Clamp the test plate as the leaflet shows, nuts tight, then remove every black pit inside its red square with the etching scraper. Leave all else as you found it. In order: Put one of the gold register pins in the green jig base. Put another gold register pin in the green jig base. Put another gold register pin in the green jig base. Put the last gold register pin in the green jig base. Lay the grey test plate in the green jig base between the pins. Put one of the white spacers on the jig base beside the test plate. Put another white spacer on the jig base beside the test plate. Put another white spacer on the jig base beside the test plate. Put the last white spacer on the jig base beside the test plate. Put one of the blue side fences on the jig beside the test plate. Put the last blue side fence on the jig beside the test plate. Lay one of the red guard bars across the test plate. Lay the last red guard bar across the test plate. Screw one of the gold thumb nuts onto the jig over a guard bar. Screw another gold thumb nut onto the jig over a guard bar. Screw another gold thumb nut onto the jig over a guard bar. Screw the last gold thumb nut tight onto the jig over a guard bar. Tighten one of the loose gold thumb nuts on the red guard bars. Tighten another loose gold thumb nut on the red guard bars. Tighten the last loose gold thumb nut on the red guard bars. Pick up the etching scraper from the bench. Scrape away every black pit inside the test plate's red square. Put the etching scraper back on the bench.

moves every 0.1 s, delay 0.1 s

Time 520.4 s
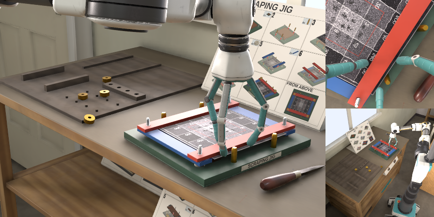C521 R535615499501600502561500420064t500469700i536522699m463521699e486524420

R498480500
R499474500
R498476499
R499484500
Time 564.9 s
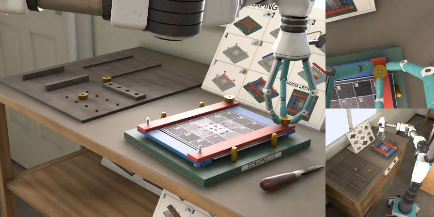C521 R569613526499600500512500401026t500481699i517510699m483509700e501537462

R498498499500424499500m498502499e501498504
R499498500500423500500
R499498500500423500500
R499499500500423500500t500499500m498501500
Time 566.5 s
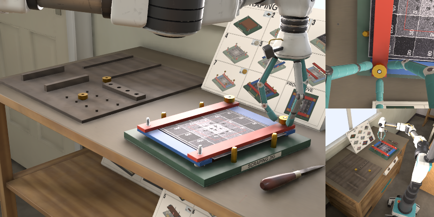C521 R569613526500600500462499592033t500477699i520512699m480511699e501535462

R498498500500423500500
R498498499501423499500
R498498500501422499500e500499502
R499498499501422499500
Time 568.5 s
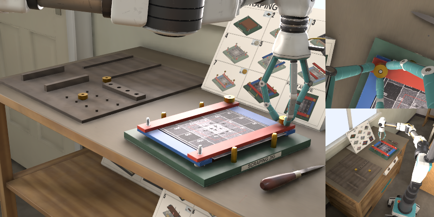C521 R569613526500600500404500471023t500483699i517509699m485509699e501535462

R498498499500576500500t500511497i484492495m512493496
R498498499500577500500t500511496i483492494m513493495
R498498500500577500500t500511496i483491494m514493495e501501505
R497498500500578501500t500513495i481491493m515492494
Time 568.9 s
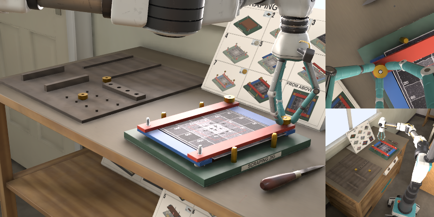C521 R569613526500600501415500552021t500484699i516509699m486508699e501535462

R497497500500578501500t500512496
R497497500500578501500
R497497500500577500500
R497498501500577500500e501501505
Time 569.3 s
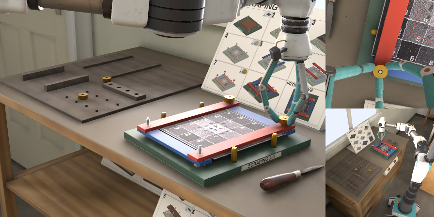C521 R569613526500600500485500599021t500484699i516509699m486507699e501536462

R497498501500577500500
R497497501500577501500
R498497501500577501500i482490493m515494495
R498498502500577500500
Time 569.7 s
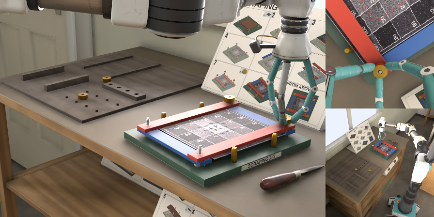C521 R569613526499600500564500577021t500483699i516509699m486507699e501536462

R498498502500578500500e501501507
R498498502500578500500
R498497502500578500500
R498498502500577500500
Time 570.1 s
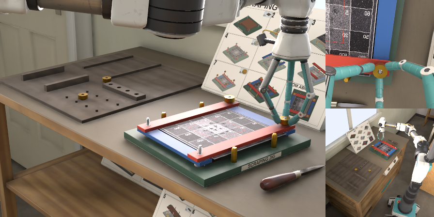C521 R569613526499600500600501501021t500483699i516508699m486507699e501536462

R499498502500577500500
R499498501500577500500
R499498501500578500500e500501504
R499498501500578499500i484489494m517494494
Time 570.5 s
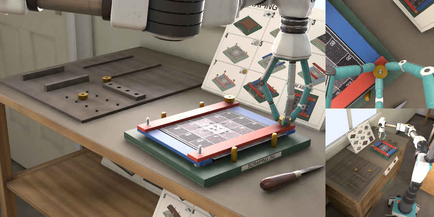C521 R569613526499600500566501425021t500484698i515509699m485507699e501537463

R499497501500578499500
R500498500500573500500
R500498500500553500500
R500498500500530500500i482490493
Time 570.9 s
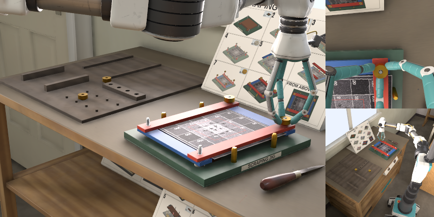C521 R569613526499600500492500400021t500484698i516509699m486508699e501537462

hold
hold
hold
hold
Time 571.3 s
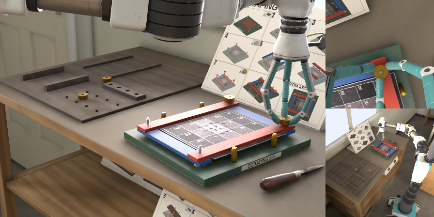C521 R569613526499600500482500402021t500484698i516509699m486508699e501537463

Rt500506498i491495497m508496497
R499497499500496499500t500501500i500500501m500500501
R499497499500476499500t500499500i501500500m499500500
R500498499500453499500t500498500i501500500m499501500e500498503
R499498499500434500500t500498499i502501499m499501499
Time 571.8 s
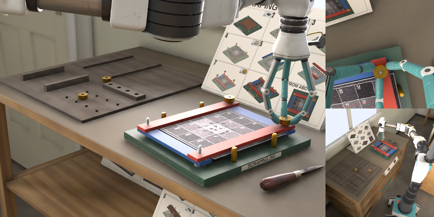C521 R569613526500600500502500400025t500482699i517510700m483509700e501537462

R499498499501426500500t500497500i502501500m500502500
R499498499501424500500i502501500m499501499
R499499499501423500500
R499498499500423499500e500499503
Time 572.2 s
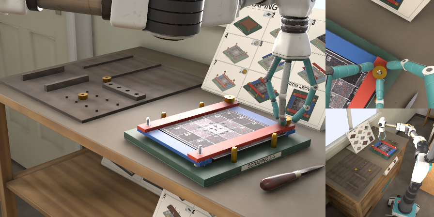C521 R569613526500600501575501434030t500480699i519511700m481511699e501537462

R498498499500423499500t500499500m499501500
R498498499500423499500t500498501m499501501
R498498499500423500500
R498498500500423500500
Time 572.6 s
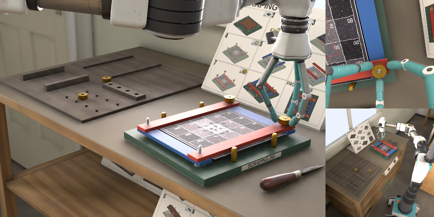C521 R569613526500600500599500513032t500478699i520511700m480512699e501536462

R498498500500423500500i501501500e501499506
R498498500500422500500t500499500
R498498499500422499500
R498498500500423500500
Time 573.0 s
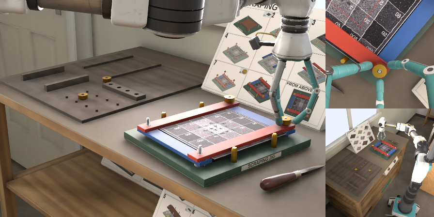C521 R569613526500600500555500584034t500477700i520512700m480512699e501536462

R498499500500423500500
R498498500500423500500e500499505
R498499500501423500500
R498498499501423499500
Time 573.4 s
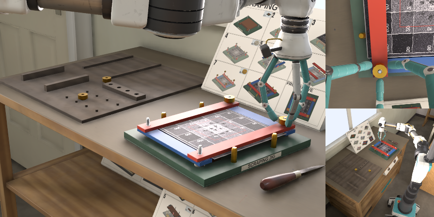C521 R569613526499600500473500596034t500477700i521512700m480512699e501535462

R498498499501423499500
R498498499500422499500
R498498500500422499500e501499505
R498498500500423500500
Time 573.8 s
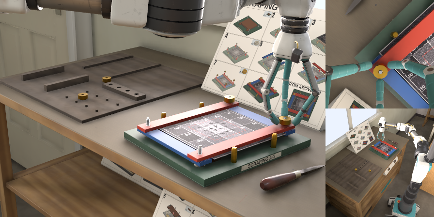C521 R569613526500600500409500542034t500477700i521512700m480512699e501535462

R498498500500423500500
R498498499500423500500
R499498500500427499500
R499498500501447499500
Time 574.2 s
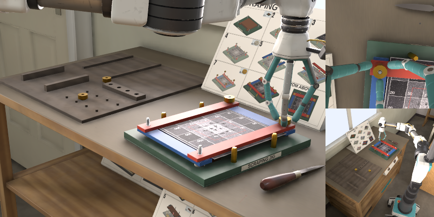C521 R569613526499600500409499459034t500477700i521512700m480512699e501535463

R498498500501470499500
R498498499500488500500
hold
hold
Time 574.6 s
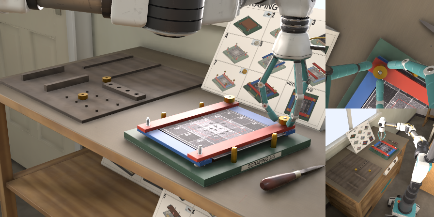C521 R569613526500600500423500437034t500477700i521512700m480512699e501535462

R498499500
Rt500505500i495497500m504497500
hold
Rt500505500m504497500
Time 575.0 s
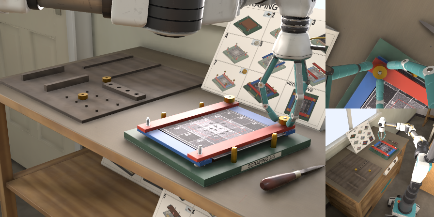C521 R569613526499600500423500437026t500481700i517510700m482510700e501535463

Rt500505500i495497500m500500499
R498498500500513500500t500505500e500498504
R498498500500536500500t500503499i497498499m505497499
R498498499500558500500t500506497i491495496m510494497
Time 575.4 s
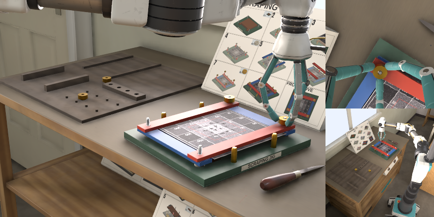C521 R569613526499600500415500447024t500483700i516509700m483510699e501535463

R498499499500571500500m509495498
R498499499500575500500t500507498i488495496m508495498
R498498499500577500500t500509498i486495496m510494497e501500504
R498498500500577500500t500510497i485494495m512493496
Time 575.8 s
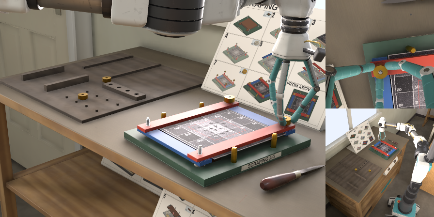C521 R569613526500600501403500524022t500483699i516508700m485509699e501535462

R498498500500577500500t500511496i483493494m514493495
R498498500500577500500t500512496i481491493m516492494
R498498500500577501500t500511496i483492493m513493495
R498498501500578501500t500512496i481491493m515492495
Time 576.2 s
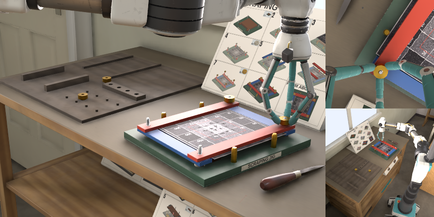C521 R569613526500600501454499589021t500484699i516508700m485508699e501535462

R498499501500578501500e501501507
R498499501499578500500i480491492m515492494
R498498501500577500500i480492493
R498498501500577500500
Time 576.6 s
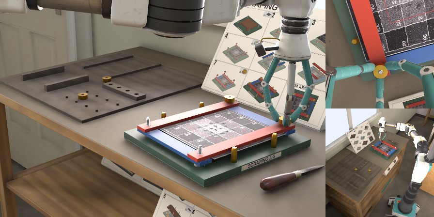C521 R569613526500600500538500593021t500483699i516508699m486508698e501536462

R498498501500577500500
R498499501500578500500e500501504
R499499501500578500500
R499499501500577500500
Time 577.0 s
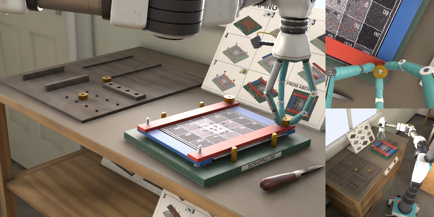C521 R569613526500600500595500532021t500483699i516508699m485507699e501536462

R499499501500577500500
R499499501500577500500
R499499500500578500500m517494495e501502505
R499499500500578500500
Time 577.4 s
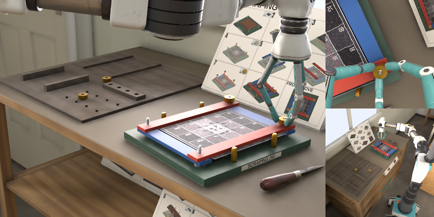C521 R569613526499600500586501449021t500484699i515508699m484508699e501537462

R499499500500578500500
R499499500500577500500
R499499499500577500500e501502504
R499499499500564500500
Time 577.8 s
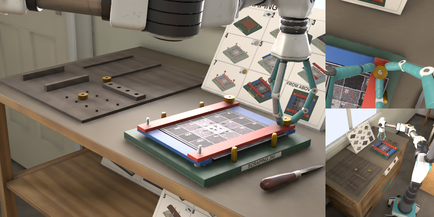C521 R569613526500600501518501402021t500484699i515508699m485508699e501537462

R499499499500542500500
Rt501510497i484492494m515494495
Rt501507498i487493495m512496496
Rt501508498i486493495m513495496
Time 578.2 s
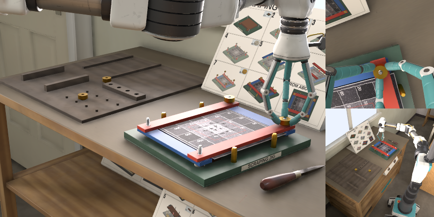C521 R569613526500600501481501402021t500484699i516508699m485508699e501537462

Rt501510497i483491493m515494495
Rt501508498i486493495m512495496
Rt500503499i495498499m504499499
Rt500499500i501500500m499500500
Rt500499500i501501500m499501500
R498496500t500498500i502501500m499501500
R497484500500497500500t500498500i502502500m498502500
R493470503500492500500t500494500i505503500m495503500
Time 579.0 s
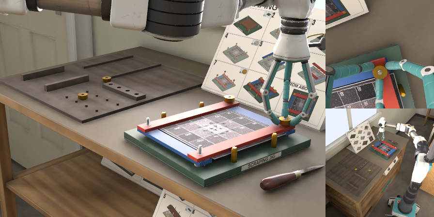C521 R569613526500600501482500402027t500480699i518509700m482510699e501537462

R478466511500479500500t500492500i506504500m494504500
R461470520500465500500
R447482527500455500500
R440490531500451500500i501501500m499501500e499497492
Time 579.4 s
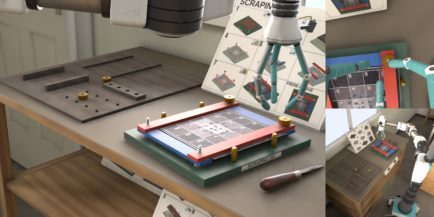C521 R560603531500600501513501401042t500473699i524513700m477514699e501534459

R437496533500450500500e500497497
R436498534500449500500
R436499533500449500500
R436499533500449501500
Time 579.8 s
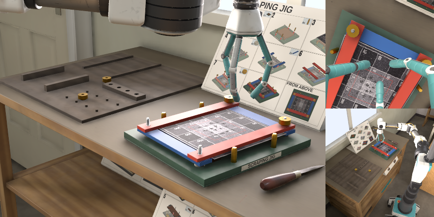C521 R540603542501600500564500423042t500473699i524514700m476514699e501534458

R437499533500450501500
R437498534500450501500
R436499534500450500500
R436499533500449500500
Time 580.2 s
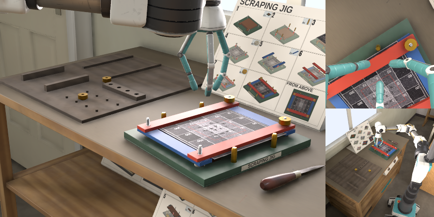C521 R520603553500600500595500470042t500473699i524514700m476514699e501535463

R436499533500449500500e501505526
R437499533500449501500e501503529
R437498533500450501500
R437499533500450501500
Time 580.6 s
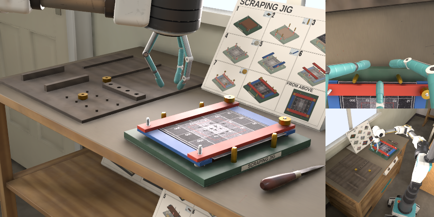C521 R500603564500600500597500526042t500473699i524514700m476514699e501537472

R437498533500450500500
R437499533500449500500
R437499534500449500500
R437499533500449500500e492503546
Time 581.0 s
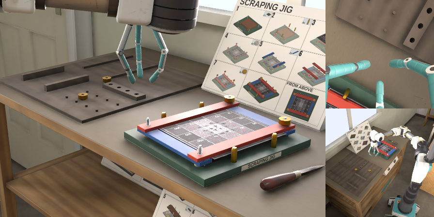C521 R480603575500600500567500574042t500473699i524514700m476514699e500539486

R437499533500449500500
R437499533500449500500
R437500533500449500500
R438503533500450500500
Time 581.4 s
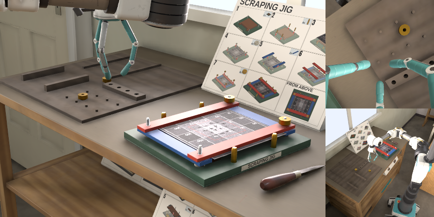C521 R461603585500600500517500599042t500473699i524514700m476514699e496540502

R444510530500453500500
R452517525500458501500
R468523516500468501500e487509523
R481524508500478500500
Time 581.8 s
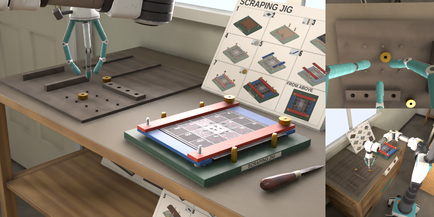C521 R444608594500600499468501595043t500473699i524514700m476514699e490543516

R493517503
R497509500
hold
hold
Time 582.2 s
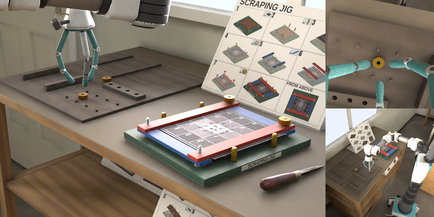C521 R443612595500600500459501591043t500473699i524514700m476514699e489544517

hold
R499506497
R499514496501500501500
R499521495
R499523497
